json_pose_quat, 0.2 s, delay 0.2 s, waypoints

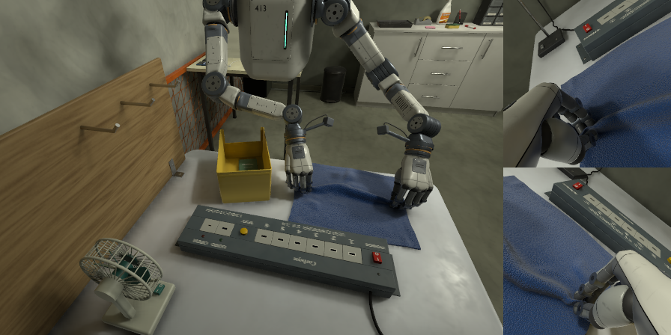R 389 173 738, 5 16 -99, 97 21 8, 0, tips 16 36 126, 23 50 126, 5 53 126, -12 47 122, -28 49 109. L 389 421 736, 8 -13 -99, -100 -1 -8, 0, tips 17 -43 121, 21 -59 125, 4 -57 124, -12 -53 121, -27 -55 109. Camera 959 167 1259, -75 -22 -62, -25 97 -3
{"right": {"position": [0.389, 0.173, 0.738], "rotation": [0.030, -0.624, -0.777, -0.079], "gripper": 0.000, "thumb": [0.016, 0.036, 0.126], "index": [0.023, 0.050, 0.126], "middle": [0.005, 0.053, 0.126], "ring": [-0.012, 0.047, 0.122], "little": [-0.028, 0.049, 0.109]}, "left": {"position": [0.389, 0.421, 0.736], "rotation": [0.017, 0.707, -0.703, 0.075], "gripper": 0.000, "thumb": [0.017, -0.043, 0.121], "index": [0.021, -0.059, 0.125], "middle": [0.004, -0.057, 0.124], "ring": [-0.012, -0.053, 0.121], "little": [-0.027, -0.055, 0.109]}}

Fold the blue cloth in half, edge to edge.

{"right": {"position": [0.399, 0.172, 0.769], "rotation": [0.027, -0.622, -0.779, -0.077], "thumb": [0.018, 0.065, 0.114], "index": [0.019, 0.036, 0.120], "middle": [0.005, 0.045, 0.122]}, "left": {"position": [0.395, 0.422, 0.764], "rotation": [0.021, 0.707, -0.703, 0.071], "thumb": [0.018, -0.057, 0.115], "index": [0.020, -0.047, 0.121], "middle": [0.005, -0.052, 0.123], "little": [-0.027, -0.056, 0.109]}}
